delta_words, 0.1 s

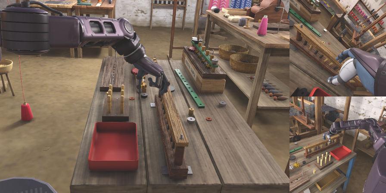R 35 339 749, 0 100 -1, 100 0 6, 55, tips 13 6 105, 20 74 106, 5 73 105, -9 34 55, -18 32 50. Base. Camera 482, 2 43 90, 100 -5 0

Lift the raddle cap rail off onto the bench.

R right 38 up 6 near 5 tipaway 0 close 3t500501500i500501500m500499500r500500500l500500500 B500500500
